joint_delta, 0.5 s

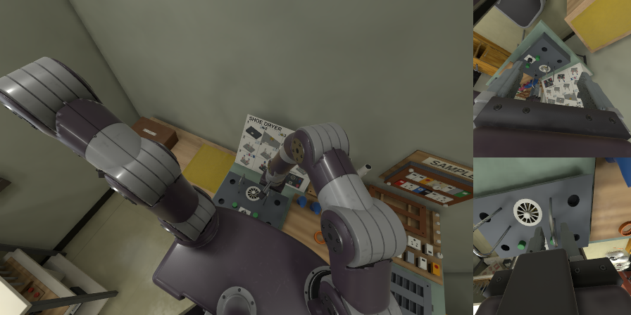R joints -39 45 29 92 0 13 38, 351 47 176, 0 1 -100, 0 -100 -1, 30. L joints 85 18 22 114 22 49 -158, 145 436 353, 25 -37 -90, 82 57 -1, 94. Torso joints 888. Base. Camera 2 34 969, 47 24 -85, 45 -89 0

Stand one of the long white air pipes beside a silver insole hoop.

R521450494532494517492500 L500499500501500500500500
